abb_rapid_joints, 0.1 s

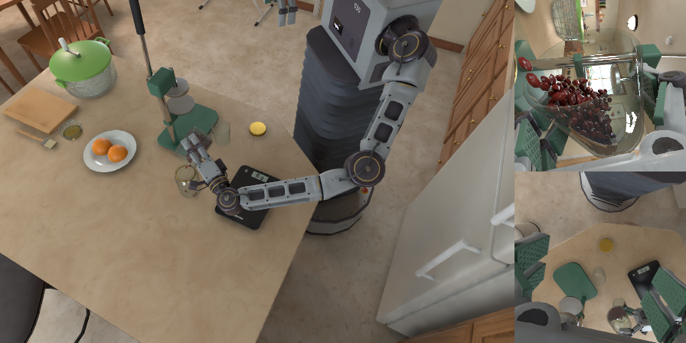R joints 124 30 -84 114 -53 98 -92, 352 -13 459, 0 0 -100, 0 100 0, 112. L joints 45 41 -53 63 -19 63 -2, 705 178 178, 26 -96 10, 19 15 97, 84. Torso joints 473. Camera 719 865 1056, -17 -51 -84, -95 32 0
T_ROB_R: MoveAbsJ [124.5,30.3,-84.4,113.6,-53.3,97.9,-92.5], vmax, fine, tool0;
T_ROB_R: g_MoveTo 111.9;
T_ROB_L: MoveAbsJ [45.5,40.8,-52.7,62.8,-18.9,62.9,-2.3], vmax, fine, tool0;
T_ROB_L: g_MoveTo 84.0;
Set_torso [473.3];

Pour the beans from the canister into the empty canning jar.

T_ROB_L: MoveAbsJ [45.5,40.5,-52.6,62.4,-18.4,63.2,-1.6], vmax, fine, tool0;
T_ROB_L: g_MoveTo 68.5;
